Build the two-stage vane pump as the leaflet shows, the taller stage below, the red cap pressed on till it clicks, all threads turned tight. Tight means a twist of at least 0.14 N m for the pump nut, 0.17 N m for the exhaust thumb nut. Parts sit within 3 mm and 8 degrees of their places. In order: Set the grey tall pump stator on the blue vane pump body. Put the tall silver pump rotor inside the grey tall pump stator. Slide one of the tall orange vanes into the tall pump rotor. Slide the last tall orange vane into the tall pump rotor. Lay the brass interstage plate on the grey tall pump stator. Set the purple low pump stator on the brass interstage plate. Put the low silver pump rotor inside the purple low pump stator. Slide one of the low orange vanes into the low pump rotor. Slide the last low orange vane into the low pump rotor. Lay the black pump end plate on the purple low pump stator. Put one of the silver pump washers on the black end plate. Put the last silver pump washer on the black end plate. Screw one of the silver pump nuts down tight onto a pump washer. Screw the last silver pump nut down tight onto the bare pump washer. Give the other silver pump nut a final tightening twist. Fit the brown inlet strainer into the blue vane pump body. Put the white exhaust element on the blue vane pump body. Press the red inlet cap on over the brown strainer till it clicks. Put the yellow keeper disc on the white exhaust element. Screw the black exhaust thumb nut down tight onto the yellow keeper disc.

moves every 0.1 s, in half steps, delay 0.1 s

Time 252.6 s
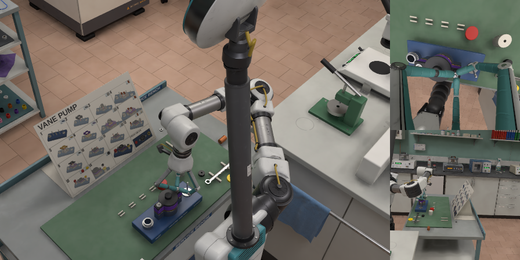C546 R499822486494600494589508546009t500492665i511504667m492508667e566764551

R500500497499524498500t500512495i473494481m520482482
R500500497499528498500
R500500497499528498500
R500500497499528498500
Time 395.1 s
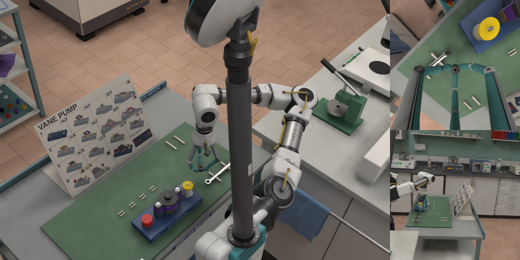C546 R520825519500600500406500534019t500485699i514509699m486508699e603765546

R459420409500438500500
R458434404500434500500
R459454406500436500500
R467484421500450500500
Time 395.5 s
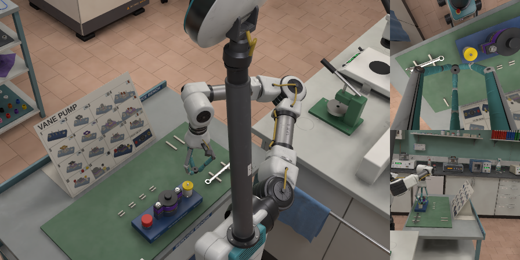C546 R514813506500600500400500502019t500485699i514509699m486508699e590756548

R475508443500468500500
R486516465
hold
hold
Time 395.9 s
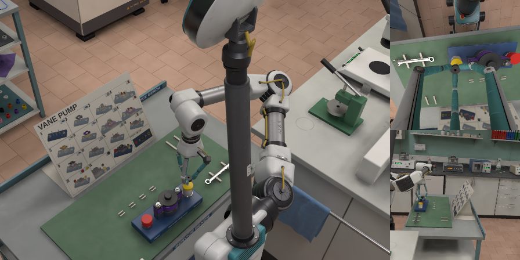C546 R509813496500600501402500479019t500485699i514509699m486508699e579752548

R500498494498500501500
R500498497
R500498497
hold
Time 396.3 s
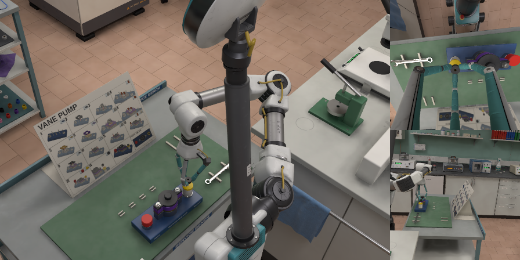C546 R509813495500600500402500479019t500485699i514509699m486508699e578752548

R500500494
R500504494e508502501
R500506494e508502501
R500506497
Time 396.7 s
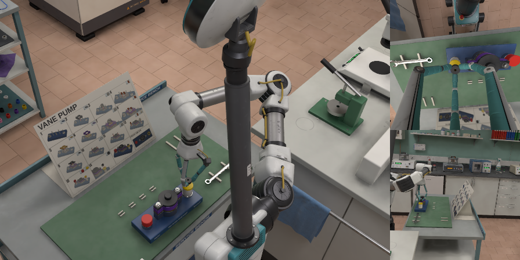C546 R509814495500600500402500479019t500485699i514509699m486508699e579752548

R500508497
R500510497
R500510497
R500508497
